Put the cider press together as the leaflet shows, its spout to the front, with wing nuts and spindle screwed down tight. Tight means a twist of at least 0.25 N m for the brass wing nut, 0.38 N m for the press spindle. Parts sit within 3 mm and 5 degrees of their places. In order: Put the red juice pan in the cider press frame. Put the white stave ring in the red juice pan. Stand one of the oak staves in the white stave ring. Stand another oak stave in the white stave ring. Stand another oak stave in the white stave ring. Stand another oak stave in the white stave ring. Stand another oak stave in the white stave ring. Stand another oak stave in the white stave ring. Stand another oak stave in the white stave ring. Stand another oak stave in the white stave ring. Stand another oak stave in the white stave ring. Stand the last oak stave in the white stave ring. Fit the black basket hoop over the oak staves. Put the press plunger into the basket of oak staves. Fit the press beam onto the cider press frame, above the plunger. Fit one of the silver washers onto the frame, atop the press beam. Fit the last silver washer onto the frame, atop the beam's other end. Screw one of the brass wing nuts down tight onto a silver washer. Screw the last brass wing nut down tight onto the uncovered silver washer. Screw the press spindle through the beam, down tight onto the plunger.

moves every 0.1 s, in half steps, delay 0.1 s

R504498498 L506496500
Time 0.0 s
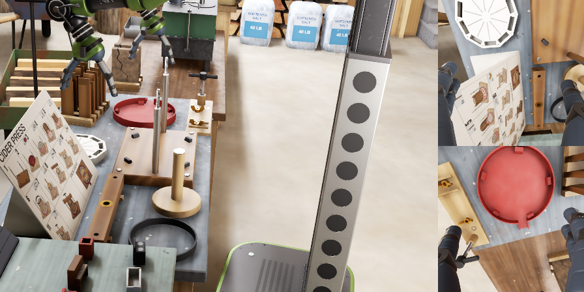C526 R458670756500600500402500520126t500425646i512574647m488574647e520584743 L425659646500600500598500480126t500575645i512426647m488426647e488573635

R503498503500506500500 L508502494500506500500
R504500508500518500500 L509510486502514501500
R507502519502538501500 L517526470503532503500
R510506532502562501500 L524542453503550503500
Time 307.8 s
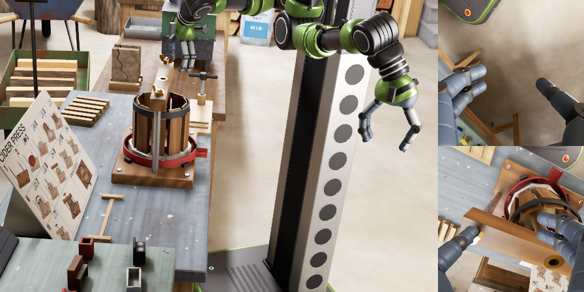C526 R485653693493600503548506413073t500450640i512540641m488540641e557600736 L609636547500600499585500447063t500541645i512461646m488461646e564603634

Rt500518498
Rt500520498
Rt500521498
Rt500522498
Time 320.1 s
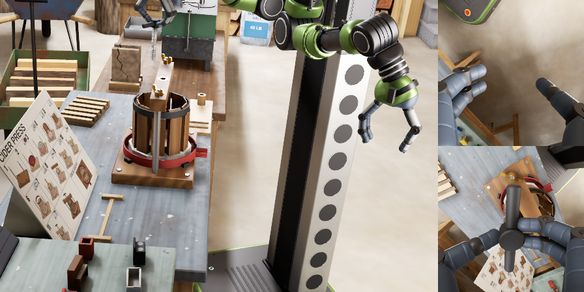C526 R468623687505600499594495465019t500480629i512515631m488517631e547605721 L608636546500600500585500447063t500541645i512461646m488461646e564603633

R541518393497454497500
R529532428497470497500
R518536460497482497500
R510526482
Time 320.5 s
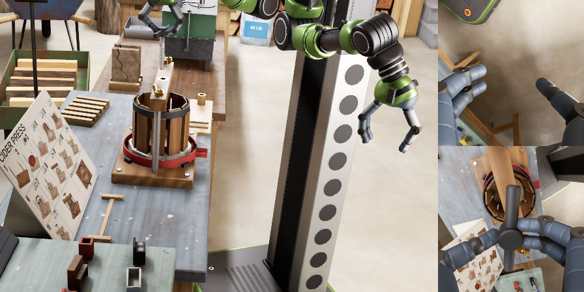C526 R474625671507600500599493489019t500480629i512515631m488517630e544605723 L608636546500600500585500447063t500541645i512461646m488461646e564603633

hold
hold
hold
hold
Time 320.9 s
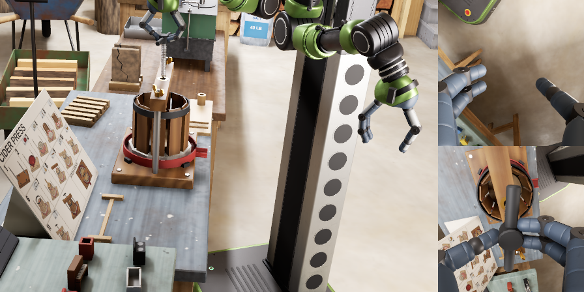C526 R475628669507600499599492491019t500480629i512515631m488517630e545605723 L608636546500600500585500447063t500541645i512461646m488461646e564603633

R502498501
R503500503502500504500
R505500504502500507500
R505502504
R505504504
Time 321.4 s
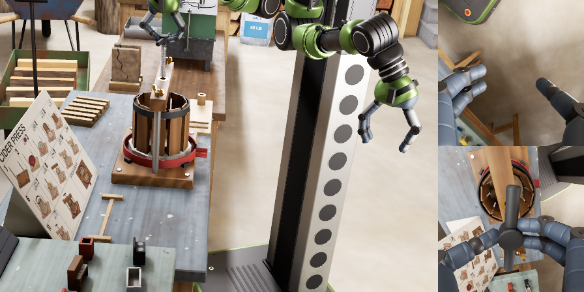C526 R475629669505600500599495491019t500480629i512515631m488517630e546605725 L608636546500600500585500447063t500541645i512461646m488461646e564603633

R503504503
R502506501
R502506501
R502508501
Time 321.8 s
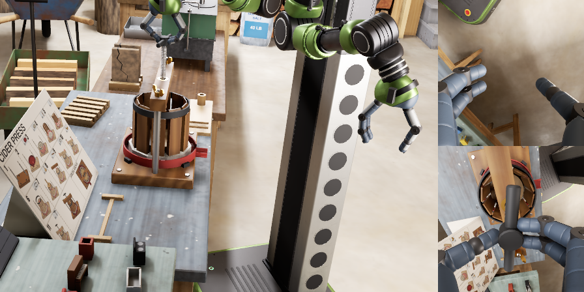C526 R475630670505600500599495491019t500480629i512515631m488517630e546604725 L608636546500600500585500447063t500541645i512461646m488461646e564603633

R502508501
R502510501
R502510501
R502510501
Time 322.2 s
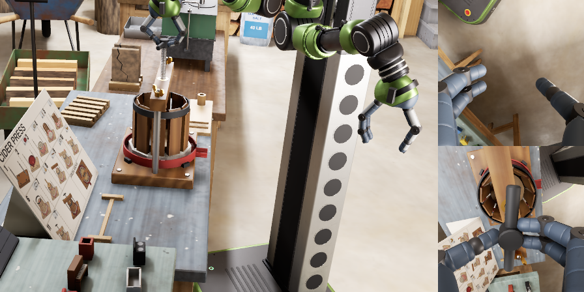C526 R475632670505600500599495491019t500480629i512515631m488517630e547604726 L608636546500600500585500447063t500541645i512461646m488461646e564603633

R500510500
R502508501
R502506501
hold
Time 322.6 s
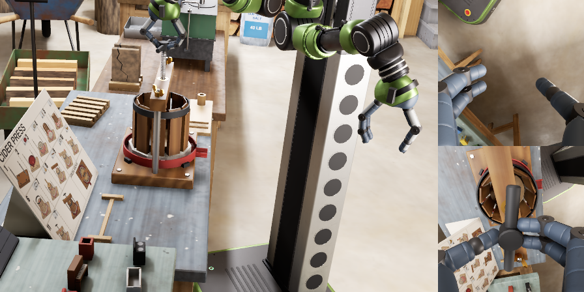C526 R475634670505600500599495491019t500480629i512515631m488517630e547604726 L608636546500600500585500447063t500541645i512461646m488461646e564603633

hold
hold
R503500500t500507497i500492495m500492495
R504498501t500502499i500497498m500497498
R507498504t500499500i500501500m500501500
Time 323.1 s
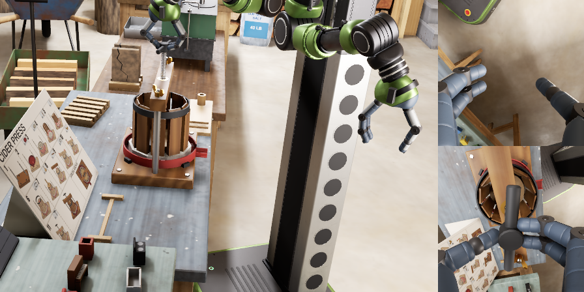C526 R475634670505600500599495491019t500480629i512515630m488517630e548604727 L608636546500600500585500447063t500541645i512461646m488461646e564603633

R511496509t500498500i500502500m500502500
R517490517t500497500i500504500m500504500
R523486525t500497499i500505500m500505500
R534482528t500489500i500515500m500512500
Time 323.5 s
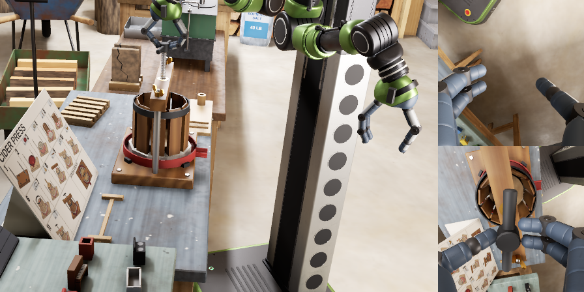C526 R477633672504600500599496491028t500474630i512518631m488520631e549603729 L608636546500600500585500447063t500541645i512461646m488461646e564603633

R546484529t500479512i500521510m500519510
R559486523t500474516i500527516m500525516
R569490514t500479512i500520512m500520512
R572494495t500490505
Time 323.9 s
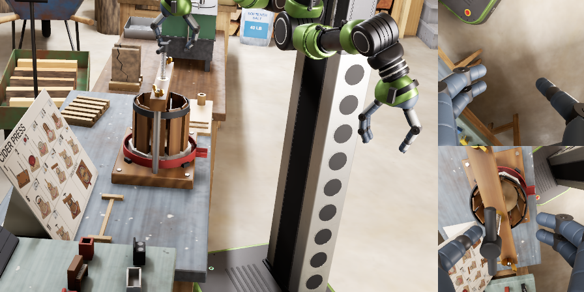C526 R486631675504600500599496491081t500448644i512546645m488546645e554601736 L608636546500600500585500447063t500541645i512461646m488461646e564603633

R568498476i500507502m500507502
R553500456t500504501
R534500437t500506501
R505500429t500507501
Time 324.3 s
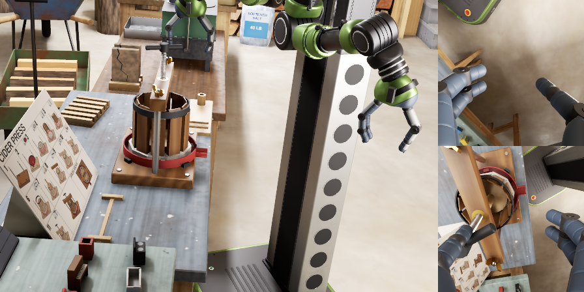C526 R494630671504600500599496490093t500442645i512553647m488553646e549601740 L608636547500600500585500447063t500541645i512461646m488461646e564603633

R478500429t500507501
R451500446
R434502470
R429502503t500497500
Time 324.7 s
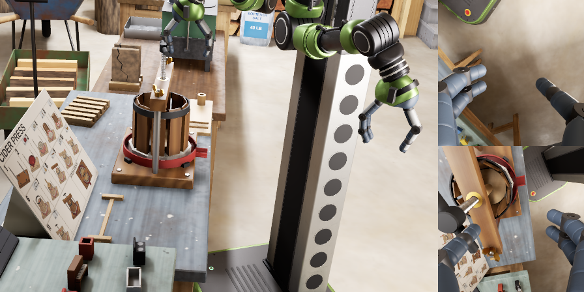C526 R489631661505600500599495490083t500452646i512553647m488553647e544604730 L609636546500600500585500447063t500541645i512461646m488461646e564603633

R436502532t500495499
R455502556t500492499
R480502570t500491499
R510502572t500491499
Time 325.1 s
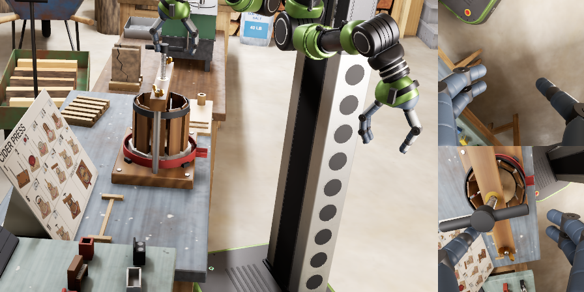C526 R481631667505600500600495491087t500449646i512553647m488553647e547604729 L608636546500600500585500447063t500541645i512461646m488461646e564603633

R538502564t500493499
R560502540
R569502514
R567502483t500503501
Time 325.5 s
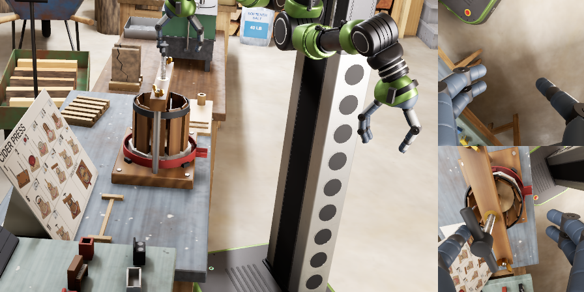C526 R489631675504600500600496491097t500438644i512553647m488553647e554600739 L608636546500600500585500447063t500541645i512461646m488461646e564603633

R555502457t500506501
R529502438t500509502
R504502427t500511502
R473500430t500508501
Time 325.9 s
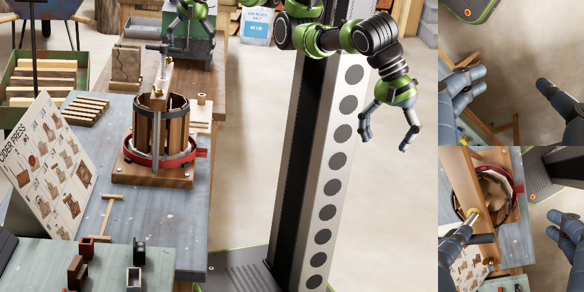C526 R495632668504600500599496490091t500445646i512553647m488553647e547602739 L608636547500600500585500447063t500541645i512461646m488461646e564603634

R450500445t500505500
R434500473
R428502505t500497500
R439502535t500494500
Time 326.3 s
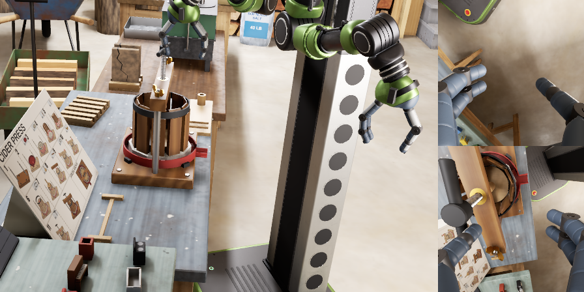C526 R486632661505600500599495491082t500454646i512553647m488553647e544604729 L609636546500600500585500447063t500541645i512461646m488461646e564603633

R455502559t500492500
R485502571t500490499
R513502574t500491499
R542502559t500493499
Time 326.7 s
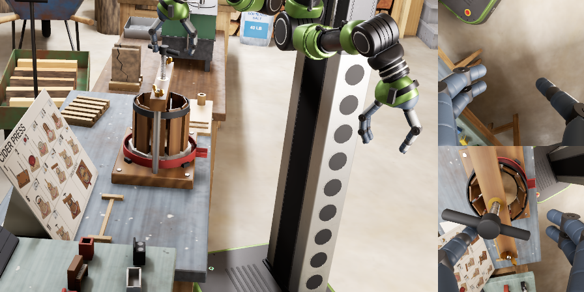C526 R481632669505600500600495491089t500447646i512553647m488553647e548604730 L608636546500600500585500447063t500541645i512461646m488461646e564603633

R561502539
R569502508
R567502483t500503500
R550502456t500506501
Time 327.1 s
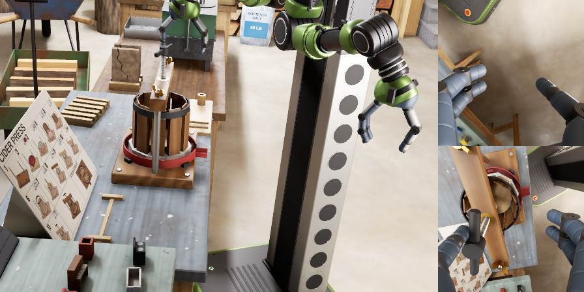C526 R490633674504600500600496491098t500438644i512553647m488553647e554600739 L608636546500600500585500447063t500541645i512461646m488461646e564603633

R533502439t500509501
R517500446t500510501
Rt500508501
Rt500506501
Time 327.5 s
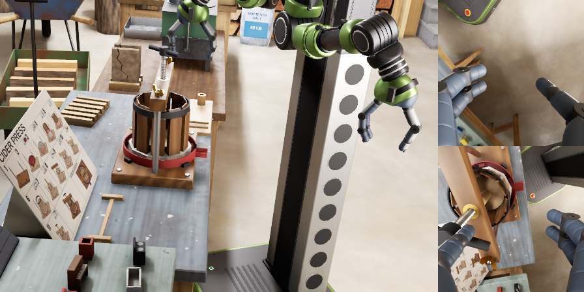C526 R495633667504600500599496490090t500446645i512553647m488553647e547601740 L608636547500600500585500447063t500541645i512461646m488461646e564603634

hold
Rt500501500
Rt500499500
R491500489t500498500
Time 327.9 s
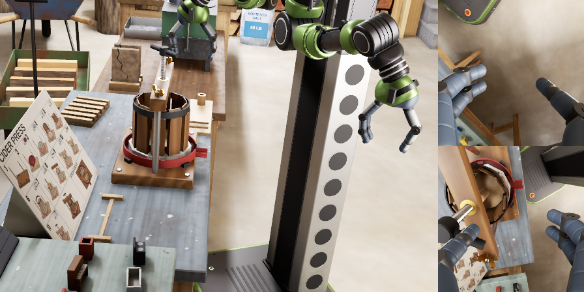C526 R496633666504600500599496490085t500450646i512553647m488553647e546602738 L609636546500600500585500447063t500541645i512461646m488461646e564603633

R475500471t500497500
R454502464t500495500
R435502471t500494499
R429502495t500493499
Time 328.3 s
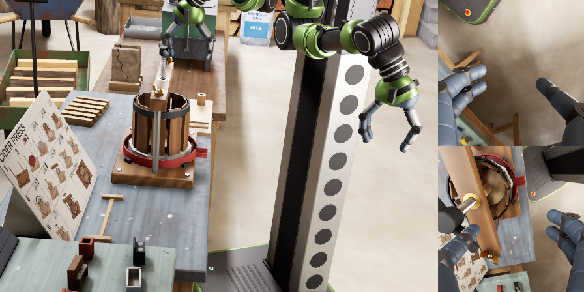C526 R490633662505600500599495491085t500450646i512553647m488553647e544604732 L609636546500600500585500447063t500541645i512461646m488461646e564603633

R432502524t500493499
R450502550t500492499
R473502569t500491499
R503502574
